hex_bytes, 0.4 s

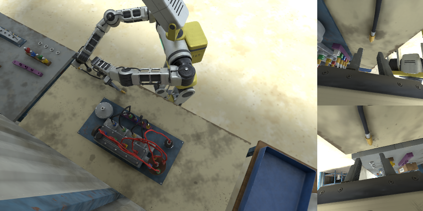R -576 1108 789, -57 75 33, -50 0 -87, 46. L -254 1107 597, 54 76 -36, 56 0 83, 36. Base. Camera 1176, 0 92 38, 100 -1 0

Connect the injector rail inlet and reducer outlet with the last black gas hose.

949844907800800800C538E87EF95D7967FE787C57800800800
